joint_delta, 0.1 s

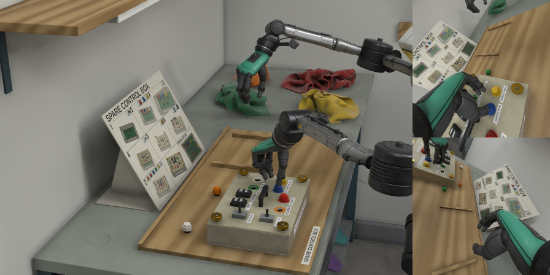R joints 109 39 -78 62 107 -76 -35, 658 -199 187, 0 -1 -100, 54 84 0, 37, tips 15 21 124, 23 72 125, 6 73 125, -10 40 66, -21 39 60. L joints 126 68 -110 118 93 -52 9, 507 181 104, -1 1 -100, -76 64 1, 31, tips 14 -23 124, 24 -69 126, 7 -69 126, -10 -40 66, -21 -39 59. Torso joints 170. Base. Camera 162 1782 898, 29 -88 -38, -95 -31 -2

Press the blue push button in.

R502493500490500497497501t500500500i500500500m500501500r500500500l500500499 L489505495503491516498496t502496500i500500500m500500500r500500500l500500499 T499 B500500500
